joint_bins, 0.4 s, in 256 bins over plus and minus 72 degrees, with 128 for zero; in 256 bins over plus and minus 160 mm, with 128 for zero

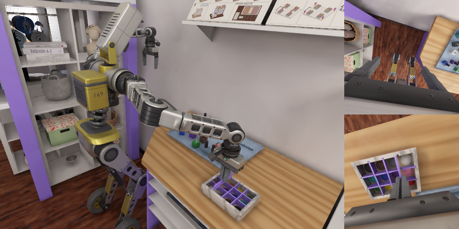R joints 87 116 -100 74 -85 78 -40, 134 -704 69, 0 0 -100, 4 100 0, 3. L joints 128 30 -98 97 -56 97 -114, 391 101 334, 0 0 -100, 0 -100 0, 110. Torso joints 379. Base. Camera -452 -981 628, 64 64 -43, 72 -69 5

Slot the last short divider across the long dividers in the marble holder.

125 125 129 127 126 131 132 0 128 128 128 128 128 128 128 255 128 128 128 128
